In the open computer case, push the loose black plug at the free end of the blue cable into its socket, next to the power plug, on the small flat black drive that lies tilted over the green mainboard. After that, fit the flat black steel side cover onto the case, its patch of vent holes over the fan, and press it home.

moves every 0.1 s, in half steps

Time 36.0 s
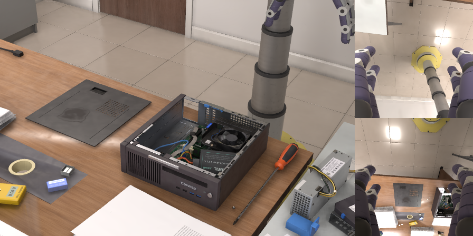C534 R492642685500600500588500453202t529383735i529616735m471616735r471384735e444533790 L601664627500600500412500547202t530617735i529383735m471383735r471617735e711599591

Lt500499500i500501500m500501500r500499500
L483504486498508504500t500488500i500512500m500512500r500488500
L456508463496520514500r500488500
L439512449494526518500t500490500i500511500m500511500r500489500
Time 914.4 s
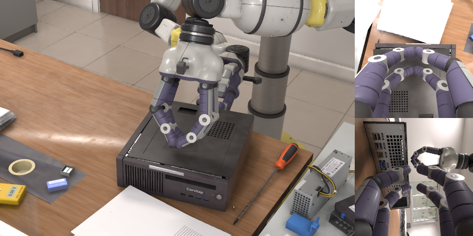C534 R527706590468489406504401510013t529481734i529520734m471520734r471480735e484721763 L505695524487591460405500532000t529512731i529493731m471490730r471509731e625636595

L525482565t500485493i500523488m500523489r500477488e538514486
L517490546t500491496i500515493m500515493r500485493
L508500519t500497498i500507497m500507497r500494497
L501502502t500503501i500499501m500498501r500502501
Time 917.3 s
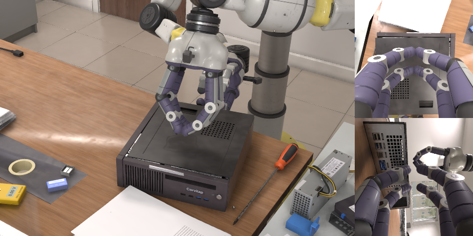C534 R528706590468489406504401511013t529481734i529520734m471520734r471480735e484721763 L508693532487591462405500532000t529513731i529493731m471489731r471509731e631638593

Lt500478490i500531482m500531483r500469482
Lt500485493i500524488m500523488r500477488
Lt500491496i500516493m500515493r500485493
Lt500497499i500507497m500507497r500494497
Lt500503501i500499501m500498501r500502501
L514502488t500505501i500496502m500495502r500505502
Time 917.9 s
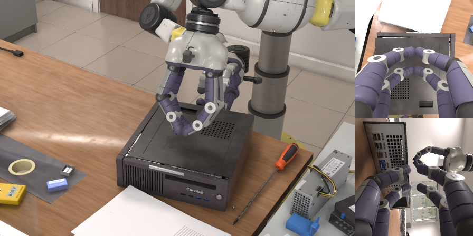C534 R528706590468489406504401511013t529481734i529520734m471520734r471480735e484721763 L508693532487591462405500532000t529514732i529491733m471488732r471511732e631638593

L539504465
L560508447t500496499i500505498m500506498r500494498
L566508442501500502500t500483493i500523488m500524489r500476489
L565508443t500473487i500537478m500538479r500462479
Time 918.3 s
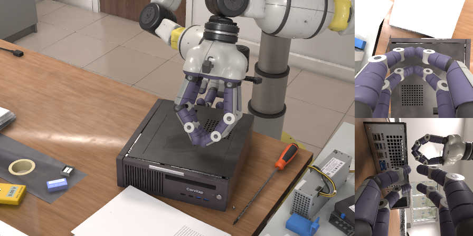C534 R528706590468489406504401510013t529481734i529520734m471520734r471480735e484721763 L520694521487591462405500532000t529512731i529493732m471489731r471509731e640638591

L565506443t500477488i500533480m500534481r500466481
L565506443t500484492i500525486m500525487r500475486
L562506443t500490495i500517491m500517491r500483491
L557508447t500496498i500509496m500509496r500491496
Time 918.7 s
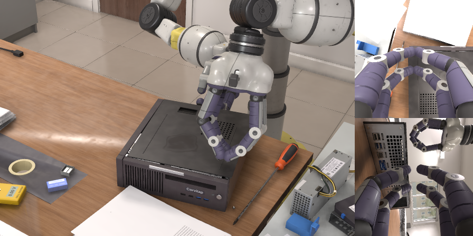C534 R528706590468489406504401510013t529481734i529520734m471520734r471480735e484721763 L534696509487592462405500532000t529512731i529493732m471489731r471509731e651638588

L551512452t500502500i500501500m500501500r500499500
L539516462t500505502i500495502m500496502r500504502
L524520472t500504501m500496501r500504501
L510522484
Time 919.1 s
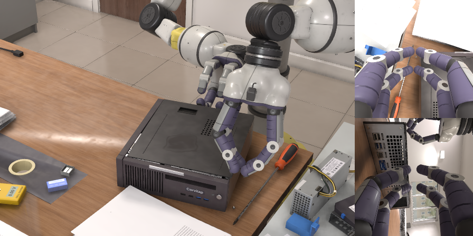C534 R528706590468489406504401510013t529481734i529520734m471520734r471480735e484721763 L542699501487592462405500532003t529517733i529488733m471486733r471513733e656639587

L501518494t500489495i500514493m500515493r500486493
L497512500t500477490i500531483m500531484r500469484
L497508500t500473487i500537478m500537479r500463479
L497506500t500481491i500528485m500529485r500471485
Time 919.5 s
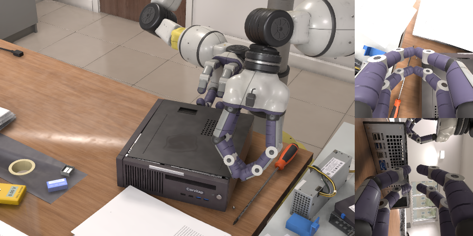C534 R528706590468489406504401510013t529481734i529520734m471520734r471480735e484721763 L541702501487592462405500532000t529511731i529492731m471490731r471509731e656640587

L497502503t500488494i500521490m500520490r500480490
L497500503t500494497i500513494m500512494r500488494
L496498501t500499499i500504498m500504498r500496498
L496500501t500505502i500496502m500496502r500504502
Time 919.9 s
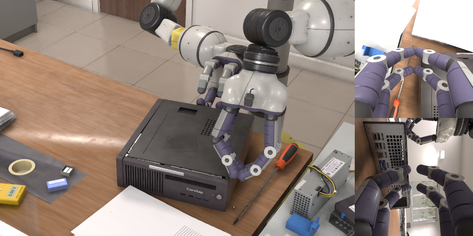C534 R528706590468489406504401510013t529481734i529520734m471520734r471480735e484721763 L540702501487591462405500532000t529514731i529492732m471488731r471510731e655640588

L496500501t500505502i500495502m500496502r500504502
hold
Lt500490496i500514494m500514494r500487495
Lt500477490i500531484m500531484r500471485
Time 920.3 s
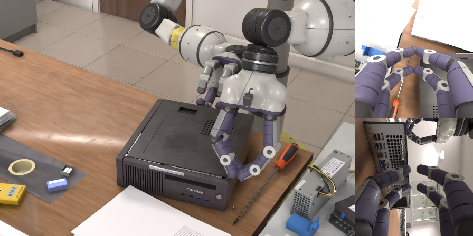C534 R528706590468489406504401511013t529481734i529520734m471520734r471480735e484721763 L540702501487591462405500532000t529513731i529493732m471488731r471509731e655640588

Lt500473486i500537478m500537478r500464478
Lt500481490i500528484m500529484r500472484
L500500500t500487494i500520490m500521490r500480490
Lt500493496i500512494m500513494r500488494
Lt500499499i500504498m500504498r500497498
Lt500505501i500495502m500496502r500504502
Li500494502m500496502r500505502
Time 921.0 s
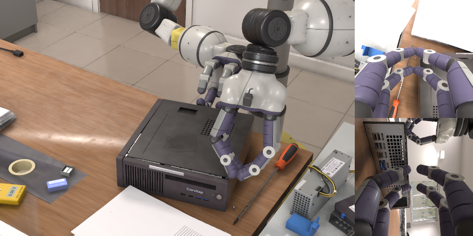C534 R528706590468489406504401511013t529481734i529520734m471520734r471480735e484721763 L540702501487591462405500532000t529515731i529492732m471488732r471510731e655640588

Lt500503501
Lt500491497i500512495m500513494r500489495
Lt500478491i500530485m500530485r500472486
R500500500 L500500500t500472487i500538478m500537479r500463479
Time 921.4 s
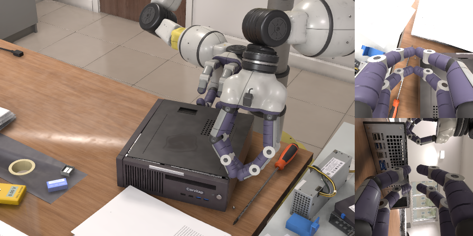C534 R528706590468489406504401511013t529481734i529520734m471520734r471480735e484721763 L540702501487591462405500532000t529513731i529493731m471489731r471509731e655640588

Lt500479490i500530484m500530484r500471484
Lt500486493i500522489m500522489r500479489
L500500500t500492496i500514494m500514494r500487494
Lt500498499i500506498m500505498r500496498
Lt500504501i500497501m500497501r500504501
Lt500505501i500495502m500496502r500505502
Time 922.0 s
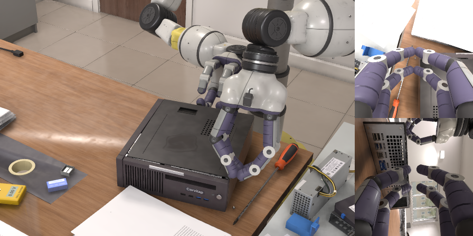C534 R528706590468489406504401511013t529481734i529520734m471520734r471480735e484721763 L540702501487591462405500532000t529514732i529492732m471488732r471511731e655640588

hold
Lt500491497i500512495m500512495r500488496
Lt500478491i500530485m500530485r500472486
Lt500473487i500537478m500538478r500463479
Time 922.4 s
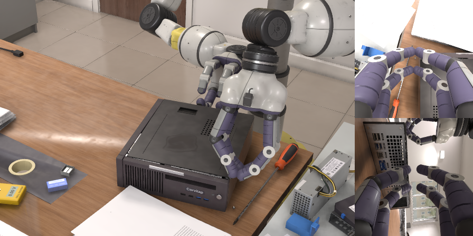C534 R528706590468489406504401511013t529481734i529520734m471520734r471480735e484721763 L540702501487591462405500532000t529513731i529492732m471488732r471509731e655640588

Lt500480490i500529483m500530483r500471484
Lt500487493i500521488m500522488r500479489
Lt500493496i500513493m500514493r500487494
Lt500499499i500505498m500505498r500496498
Lt500504501i500496502m500497501r500504501
Lt500505502i500495503m500496502r500505502
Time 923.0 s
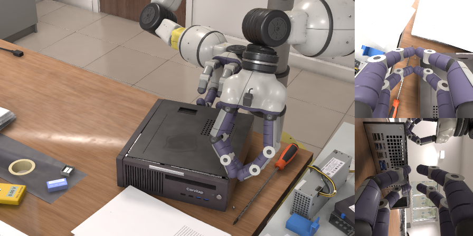C534 R528706590468489406504401511013t529481734i529520734m471520734r471480735e484721763 L540702501487591462405500532000t529514731i529492732m471488732r471510731e655640588

Li500496502m500497501
Lt500491496i500512494m500513494r500489495
Lt500478490i500530484m500530485r500472486
Lt500473487i500537478m500537479r500463479
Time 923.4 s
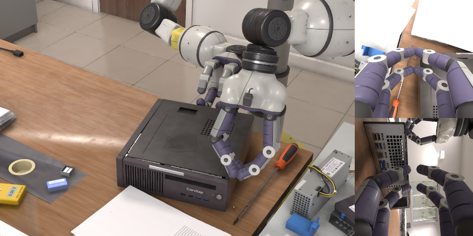C534 R528706590468489406504401511013t529481734i529520734m471520734r471480735e484721763 L540702501487591462405500532000t529512731i529493731m471489731r471508730e655640588

Lt500480491i500529484m500530484r500471484
Lt500487493i500521489m500521489r500479489
Lt500493496i500513494m500513494r500487494
Lt500499499i500505498m500505498r500496498
Lt500504501i500496501m500497501r500504501
Lt500505502i500494502m500496502r500505502
hold
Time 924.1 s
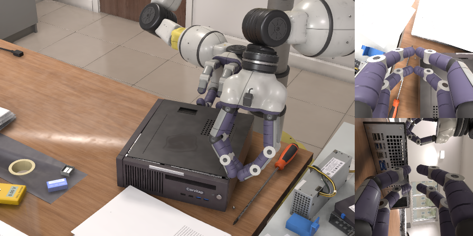C534 R528706590468489406504401511013t529481734i529520734m471520734r471480735e484721763 L540702501487591462405500532001t529516732i529490732m471486732r471511731e655640588

Lt500491497i500512495m500513495r500488496
Lt500478490i500530485m500530485r500472486
Lt500472486i500538478m500538478r500463479
Lt500479490i500529484m500530483r500471484
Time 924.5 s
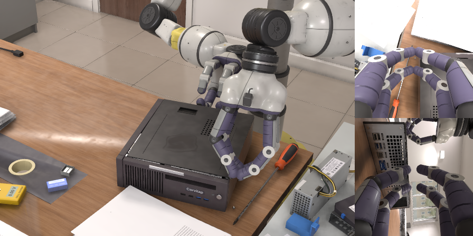C534 R528706590468489406504401511013t529481734i529520734m471520734r471480735e484721763 L540702501487591462405500532000t529512731i529493731m471489731r471508731e655640588

Lt500486493i500521489m500522488r500479489
Lt500492496i500513494m500513493r500487494
Lt500498499i500505498m500505497r500496498
Lt500504501i500497502m500497501r500504501
Lt500504501i500495502m500496502r500505502
Lt500503501
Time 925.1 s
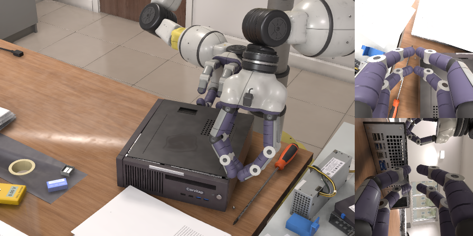C534 R528706590468489406504401511013t529481734i529520734m471520734r471480735e484721763 L540702501487591462405500532001t529517732i529490733m471485733r471511732e655640588

Lt500491497i500511495m500513495r500489496
Lt500479491i500529485m500530485r500472486
Lt500473486i500537478m500538478r500464478
Lt500479489i500530483m500531483r500470483
Lt500486493i500522489m500523489r500479489
Lt500492496i500514493m500514493r500487493
Lt500498498i500505497m500506497r500495497
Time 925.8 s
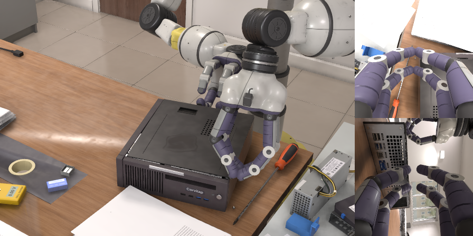C534 R528706590468489406504401511013t529481734i529520734m471520734r471480735e484721763 L540702501487591462405500532000t529512731i529493731m471489731r471509731e655640588

Lt500504501i500497501m500498501r500503501
Lt500505501i500494502m500496501r500505502
Lm500496501
Lt500496499i500505499m500504498r500496499
